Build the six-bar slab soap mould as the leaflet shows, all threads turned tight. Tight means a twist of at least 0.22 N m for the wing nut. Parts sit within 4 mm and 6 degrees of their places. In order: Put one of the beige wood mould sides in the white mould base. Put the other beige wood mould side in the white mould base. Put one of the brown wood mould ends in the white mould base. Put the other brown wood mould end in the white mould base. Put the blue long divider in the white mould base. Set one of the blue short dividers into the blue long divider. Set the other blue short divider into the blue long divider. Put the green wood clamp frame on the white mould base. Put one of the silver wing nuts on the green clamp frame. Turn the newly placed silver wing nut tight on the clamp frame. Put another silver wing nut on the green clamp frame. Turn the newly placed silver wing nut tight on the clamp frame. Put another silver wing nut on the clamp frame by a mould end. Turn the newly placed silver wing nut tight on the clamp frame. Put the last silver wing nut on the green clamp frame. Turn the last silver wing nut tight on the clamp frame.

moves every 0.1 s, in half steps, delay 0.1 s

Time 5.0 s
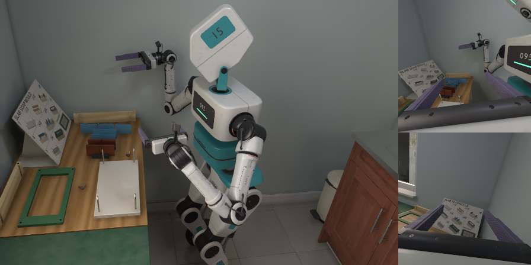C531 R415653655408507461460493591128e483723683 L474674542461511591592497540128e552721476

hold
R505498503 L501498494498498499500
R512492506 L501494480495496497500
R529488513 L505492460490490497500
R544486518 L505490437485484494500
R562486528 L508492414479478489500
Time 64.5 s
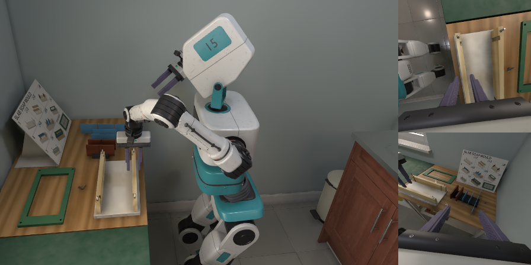C531 R462681644430564468459500591087e548702668 L452717530496600504402497482034e491616471

R500500500500500500467 L522414457
L530434437
L539452419
L546472407
L546488402
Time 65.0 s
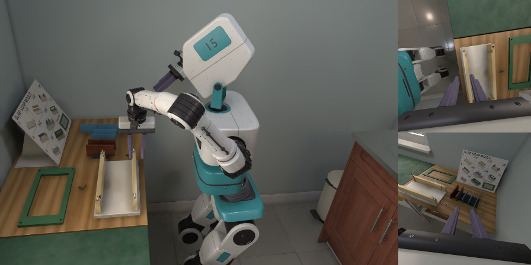C531 R462681644430564468459500591032e548702668 L458695517496600505402497483034e505609455

L542502409
L537510424
L526514446
L516512465
L506506483
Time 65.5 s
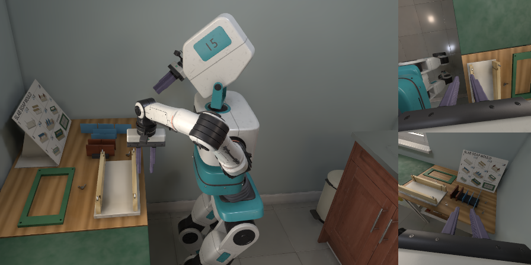C531 R462681644430564468459500591032e548703668 L469695495496600505402497483034e519613436

L503502495
hold
hold
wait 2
R496504500498502499500
R491508500496502498500e494506499
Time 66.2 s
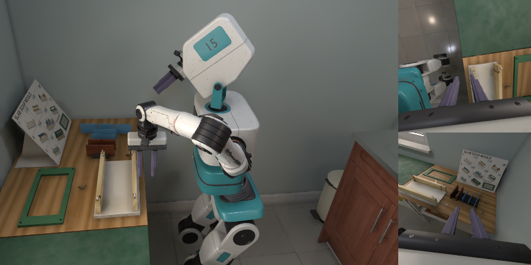C531 R462681644430564468459500591032e548702668 L470696493497600504402498483034e520613434

R487510500495502497500e489512499
R481514502493504496500e485512499
R476518499491504495500e480510499
R471522496491506495500e479516496
R466526496489506494500e475518496
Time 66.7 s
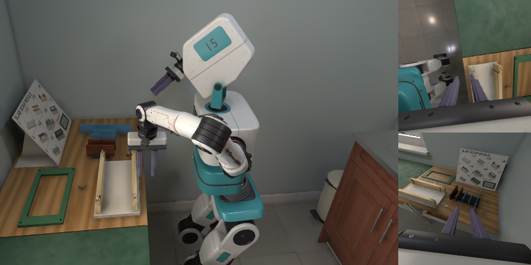C531 R458685643431564467462507592032e545705668 L470696493497600504402498482034e520613435

R463530494489506494500e471518494
R457532491488506492500e469518495
R455534486488506492500e465518493
R453538482489508490500e461520493
R450540479491508491500e459518492
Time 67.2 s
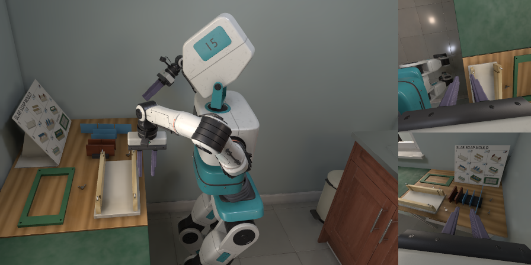C531 R447693641434565464468519593032e536709666 L470696493497600504402498482034e520613435

R446540474491506491500e457516491
R446540470494506490500e454514490
R446540465496506491500e452512489
R446540461497506489500e450512488
R445540458498506490500e447508489
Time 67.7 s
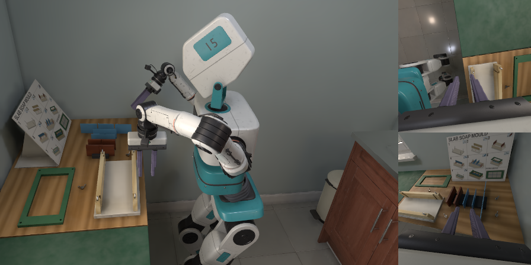C531 R432704634438569463476528593032e524713664 L470696493497600504402498482034e520613435

R446538456502506492500e450506488
R449536456504504493500e450504488
R451532455505504494500e451502486
R453530456507506495500e453498487
R457528457508504497500e455496486
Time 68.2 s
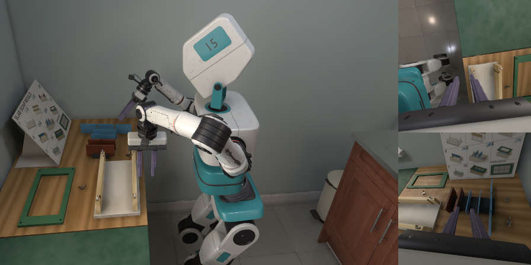C531 R418715622443575467482528594032e510714661 L470696493497600504402498482034e520613435

R460526459510504498500
R463524463512504499500
R466520466512504502500
R469516468512504502500e464488491
R471514474512504502500e467482494
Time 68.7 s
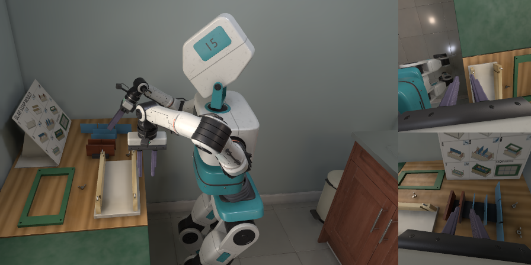C531 R407722611444580478487518597032e498712657 L470696493497600504402498483034e520613435

R473512479512502504500e471484494
R476510481511502506500e476488494
R479508485509502505500e479488493
R482504486509502505500e480488494
R485504490509502505500e484488496
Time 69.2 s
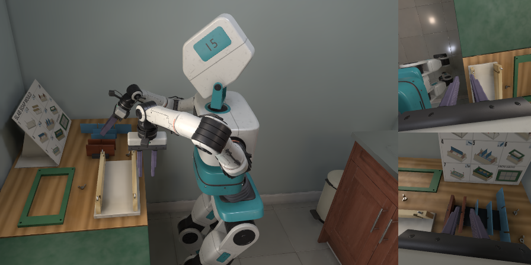C531 R401725605441580488489508599032e490708655 L470696493497600504402498482034e520613435

R488504494507502504500e488490498
R489502494505500503500e490492497
R494502495504500502500e494494499
R497500496
hold
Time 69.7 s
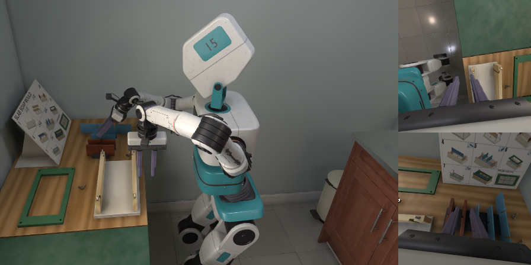C531 R397726603439579494491500600032e486706654 L470696493497600504402498483034e520613435

hold
hold
R502510501
R502520501
R501532503
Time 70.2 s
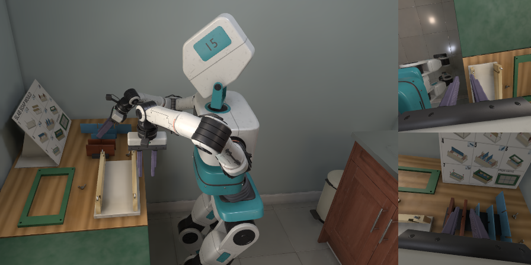C531 R397728603439579494491500600032e487706655 L470696493497600504402498482034e520613435

R501542503
R502546501
R502540501
R502526501
R500514500
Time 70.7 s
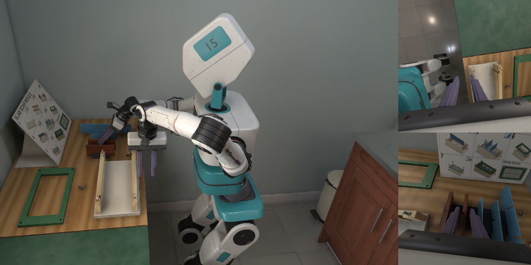C531 R397738603439579494491500600032e491709656 L470696493497600504402498482034e520613435

R500506500
hold
R500500500
hold
R500500500500500500468
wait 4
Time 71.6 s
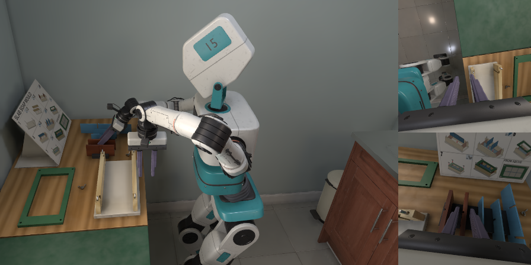C531 R397739604439579494491500600032e492709656 L470696493497600504402498482034e520613435

hold
hold
R500494500
R500484500
R500468500
R500454500
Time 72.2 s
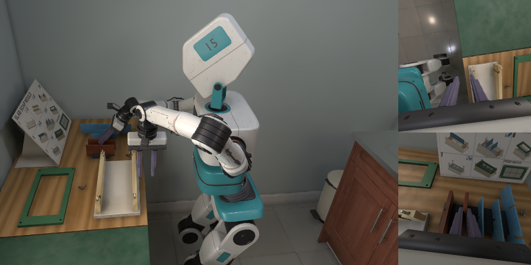C531 R397738603439579494491500600012e491709656 L470696493497600504402498483034e520613435

R500434500
R500418500
R506414492
R515420481
R526434466500498500500
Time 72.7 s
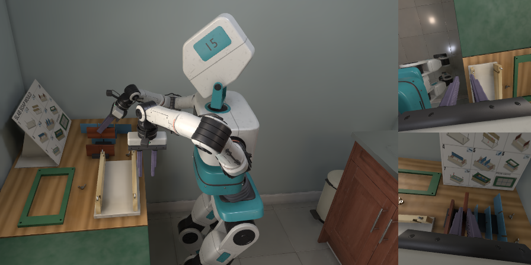C531 R398722603439579494491500600012e484703655 L470696493497600504402498482034e520613435

R536448451500496500500e468480483
R549468435500494500500e472468492
R557486424500494500500e473460495
R562502419500494500500e472468488
R562514419499494497500e470474480
